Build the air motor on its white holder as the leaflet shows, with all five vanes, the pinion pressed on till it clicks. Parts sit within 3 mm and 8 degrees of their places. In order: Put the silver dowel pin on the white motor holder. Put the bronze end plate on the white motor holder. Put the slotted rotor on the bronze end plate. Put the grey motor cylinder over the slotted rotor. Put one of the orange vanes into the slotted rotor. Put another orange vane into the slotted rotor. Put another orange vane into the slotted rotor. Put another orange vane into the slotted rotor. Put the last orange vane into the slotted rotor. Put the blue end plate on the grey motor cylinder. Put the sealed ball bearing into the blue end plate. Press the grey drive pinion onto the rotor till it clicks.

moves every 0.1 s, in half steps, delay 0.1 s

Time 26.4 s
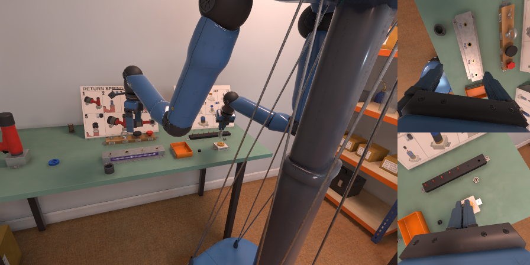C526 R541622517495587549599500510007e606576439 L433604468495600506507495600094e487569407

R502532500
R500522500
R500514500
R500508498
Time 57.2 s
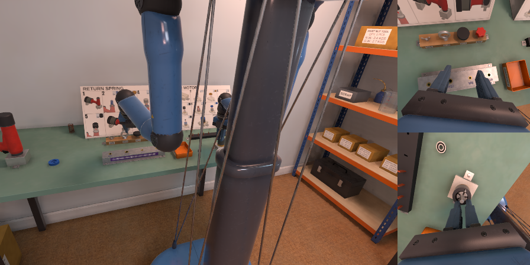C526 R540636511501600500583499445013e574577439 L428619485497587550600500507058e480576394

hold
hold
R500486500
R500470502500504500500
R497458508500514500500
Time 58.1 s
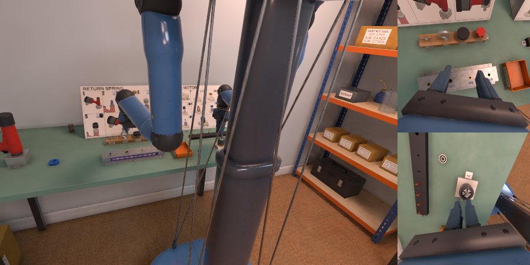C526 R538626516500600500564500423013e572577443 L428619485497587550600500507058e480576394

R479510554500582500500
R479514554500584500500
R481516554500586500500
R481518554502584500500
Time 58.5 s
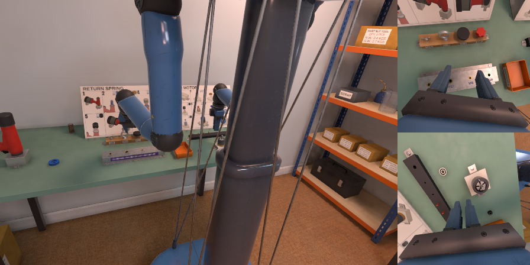C526 R533629528501600499506499400013e567575455 L428619485497587550600500507058e480576394

R481518552502584500500
R481520552500584502500
R481522554500582502500
R482522550502576500500
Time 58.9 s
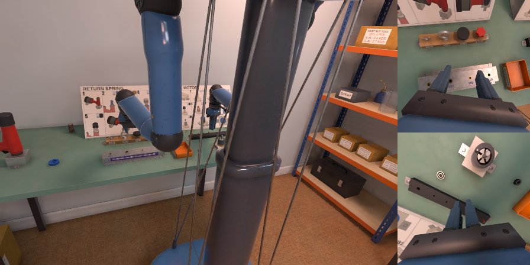C526 R529634540500600499445499417013e562572466 L428619485497587550600500507058e480576394

R484520544502568500500
R487516535500558500500
R491514529500544500500
R494510519502530500500
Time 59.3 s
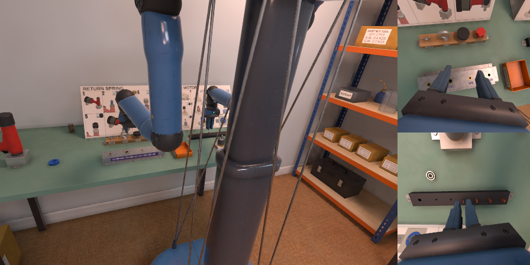C526 R526638548500600499414500449013e558567476 L428619485497587550600500507058e480576394

R497504510502518500500
R498500504500508502500
R498500502
R500500500500502500500
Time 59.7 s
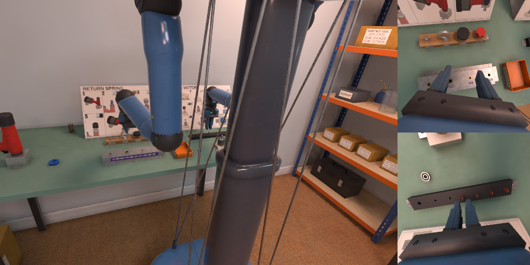C526 R525639551500600500407500463013e557566480 L428619485497587550600500507058e480576394

R500500500
hold
hold
hold
R502512498
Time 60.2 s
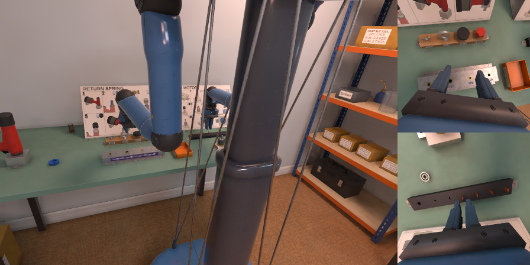C526 R525639552500600500407500464013e556565480 L428619485497587550600500507058e480576394

R502522498
R500522500
R500516500
R500508500
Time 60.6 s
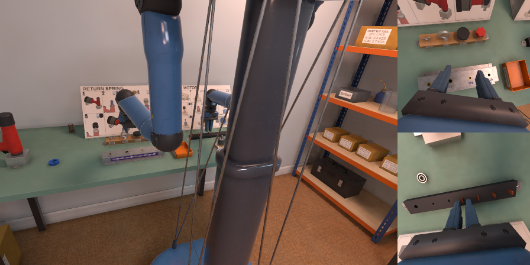C526 R525644551500600499407500464013e556565481 L428619485497587550600500507058e480576394

R500504500
hold
hold
R500498500500500500487
hold
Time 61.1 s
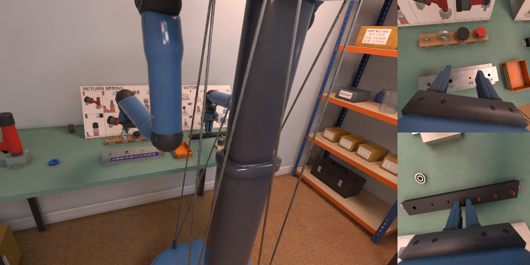C526 R525645551500600500407500464013e556565481 L428619485497587550600500507058e480576394

hold
R500500500
hold
hold
hold
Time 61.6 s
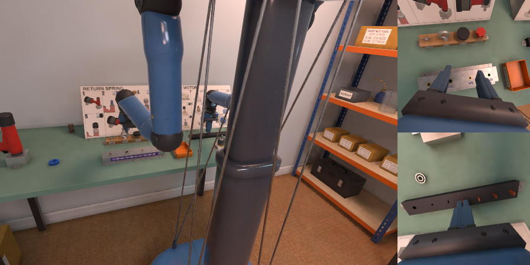C526 R525645551500600500407500464002e556565481 L428619485497587550600500507058e480576394

hold
R500486500
R500472500500498500500
R503460492500494500500
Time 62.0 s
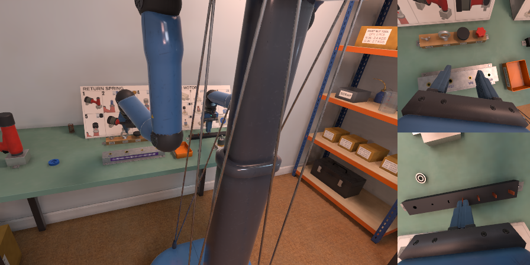C526 R525643551500600500407500464001e556565481 L428619485497587550600500507058e480576394

R504454482500486500500
R510458459500468500500
R514464436500450500500
R519470418500438500500
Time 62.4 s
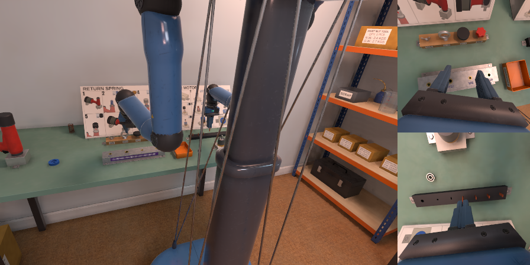C526 R526634547500600500412500452001e559569474 L428619485497587550600500507058e480576394

R520476412500432500500
R520482414498432498500
R519486420498436498500
R520494434498448500500
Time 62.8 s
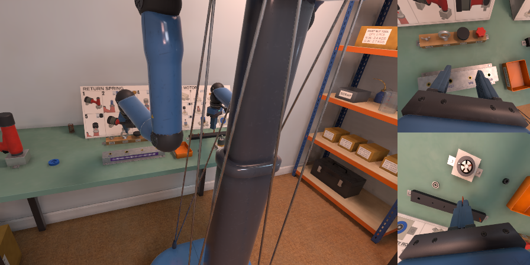C526 R530628529500600500445500416001e565575457 L428619485497587550600500507058e480576394

R522500450498462500500
R521502470500478500500
R519504486500492500500
R513504493
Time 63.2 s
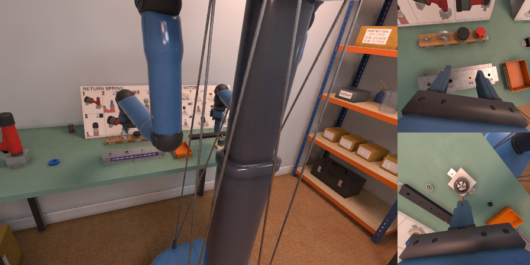C526 R535627518500600500473500404001e570577447 L428619485497587550600500507058e480576394

R506500497
R502500500500498498500
hold
hold
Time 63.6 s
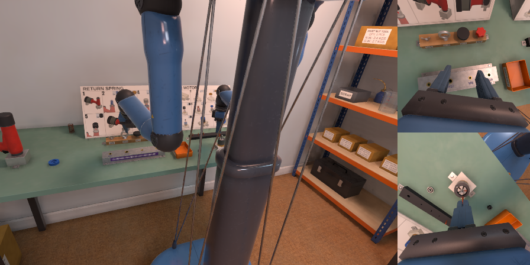C526 R537628517500600500474500404001e571577445 L428619485497587550600500507058e480576394

hold
hold
R506508497
R510514495
R506512497
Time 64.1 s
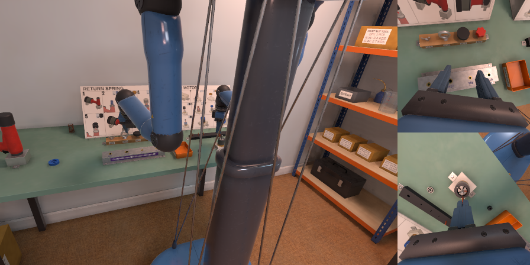C526 R537629517501600500474500403001e571577445 L428619485497587550600500507058e480576394

R502508500
R500506500
R500506500
R500506500
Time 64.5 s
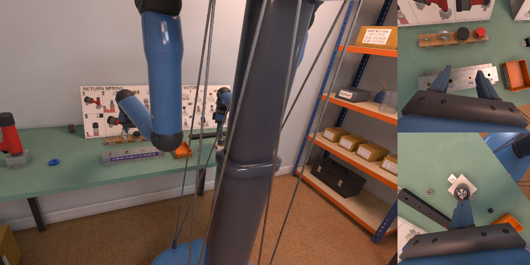C526 R538631516501600500474500403001e572577444 L428619485497587550600500507058e480576394

R500506500
hold
hold
hold
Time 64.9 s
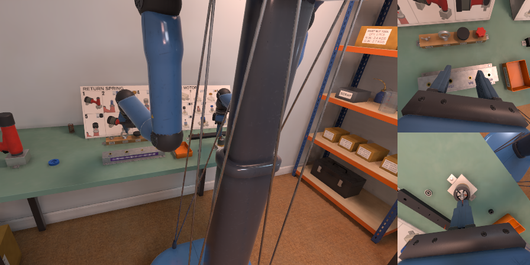C526 R538632516501600500474500403001e572577444 L428619485497587550600500507058e480576394

R500508500
R500518500
R500518500
R502516498500500500512
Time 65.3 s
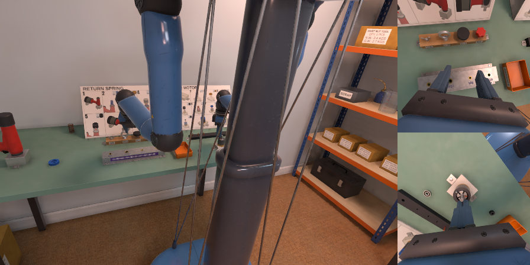C526 R538635516501600500474500403001e572577444 L428619485497587550600500507058e480576394

R500510500
R500504500
hold
hold
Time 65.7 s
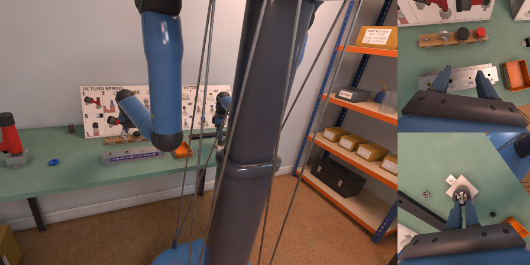C526 R538637516501600500474500403013e572577444 L428619485497587550600500507058e480576394

hold
hold
R497488506500506500500
R489476515500514500500
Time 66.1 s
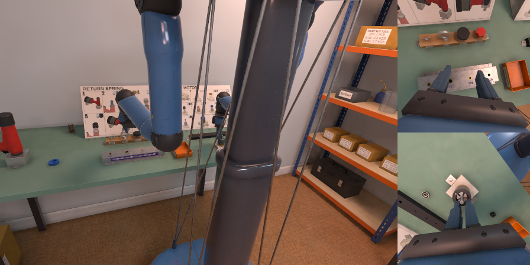C526 R538636516501600500473500404013e572577444 L428619485497587550600500507058e480576394

R475480534500528502500
R461490556500546502500
R452502571500558500500
R449510579500564500500
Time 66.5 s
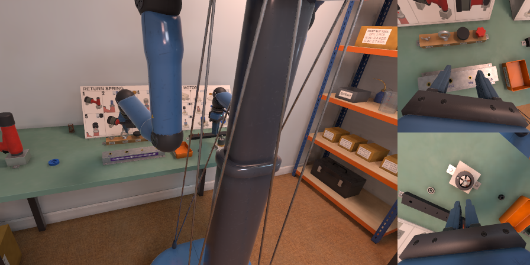C526 R531633526500600500448500415013e568576452 L428619485497587550600500507058e480576394

R449516577500564500500
R454518568500560500500
R463516556502550500500
R470514543502538502500
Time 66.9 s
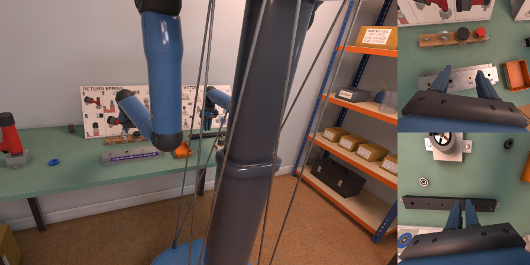C526 R521637542501600499415500447013e558570470 L427619485497587550600500507058e480576394

R481510530500526502500
R489506517500514500500
R495502509502506500500
R496500504502504502500
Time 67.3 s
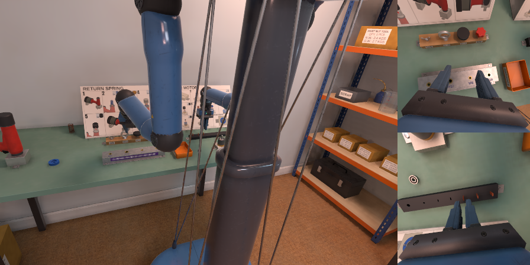C526 R517639548500600500407500463013e554565478 L428619485497587550600500507058e480576394

hold
R500500498500500500500
hold
R500500500
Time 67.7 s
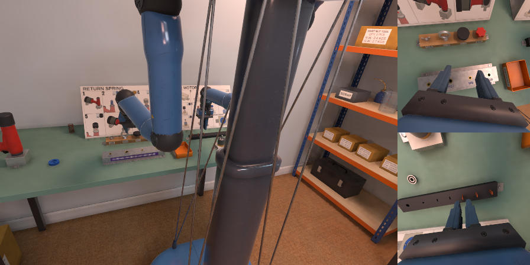C526 R517639548500600500407500464013e553565479 L428619485497587550600500507058e480576394

hold
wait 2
R502512500
R502524500
R500522500
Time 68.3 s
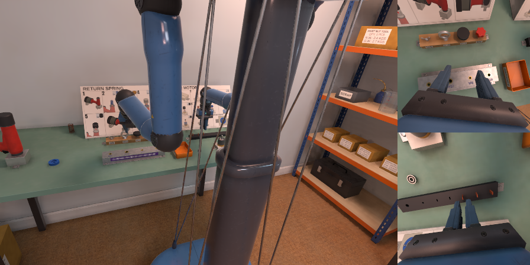C526 R517640548500600500407500464013e553565479 L428619485497587550600500507058e480576394

R500514500
R500508500
R500504500
hold
